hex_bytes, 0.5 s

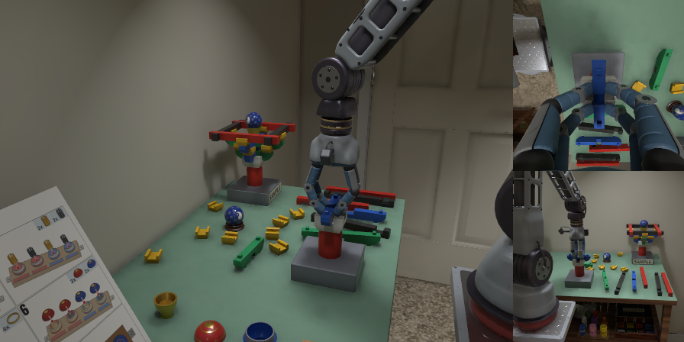R 146 333 772, -1 100 0, -94 -1 34, 13, tips 18 -13 146, 18 16 146, -18 15 147, -18 -14 146. Base. Camera 1263, -1 32 95, 100 2 0

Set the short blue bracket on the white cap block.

800800800800800800D268007798178008AF81E8008AE81F80075881F800800800
